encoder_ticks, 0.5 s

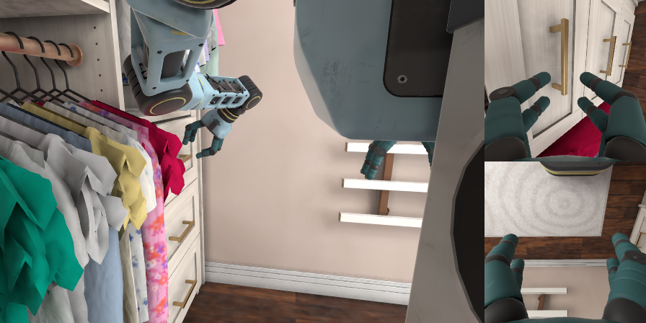R joints 71 31 -80 113 75 -96 -10, 390 -62 158, 0 0 -100, 0 100 0, 112, tips 19 -66 131, 19 66 131, -19 66 131, -19 -66 131. L joints 58 36 -59 68 17 -97 108, 605 429 152, 17 69 -70, 0 -71 -70, 35, tips 19 25 131, 19 -26 131, -19 -29 132, -19 25 131. Torso joints 514. Camera -175 161 303, 96 16 -23, 17 -99 1
2852,2406,1134,3336,2896,957,1929,112,19,-66,131,19,66,131,-19,66,131,-19,-66,131,2708,2462,1378,2820,2247,944,3271,35,19,25,131,19,-26,131,-19,-29,132,-19,25,131,514

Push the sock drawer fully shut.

2853,2405,1134,3336,2896,957,1929,112,19,-66,131,19,66,131,-19,66,131,-19,-66,131,2726,2447,1387,2879,2247,856,3276,35,19,25,131,19,-25,131,-19,-25,131,-19,25,131,513
